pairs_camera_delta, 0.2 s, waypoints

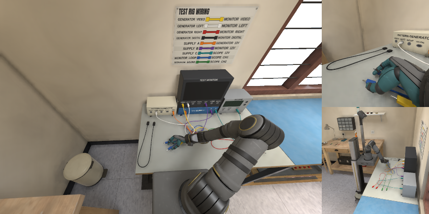R 67 261 715, -60 78 18, -58 -57 58, 15, tips 13 20 104, 13 59 105, 5 37 62. Base. Head -3 45. Camera 719, 0 -71 -71

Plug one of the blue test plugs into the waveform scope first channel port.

position x=-1 y=+10 z=+9 rotation rx=+0.1 ry=+0.1 rz=+0.0 grip=+1 thumb thumb_x=+0 thumb_y=-1 thumb_z=+0 index index_x=+0 index_y=+1 index_z=+0 middle middle_x=+0 middle_y=+0 middle_z=+0 | base forward=+0 left=+0 turn_left=+0.0 | head pan=-0.1 tilt=+0.0
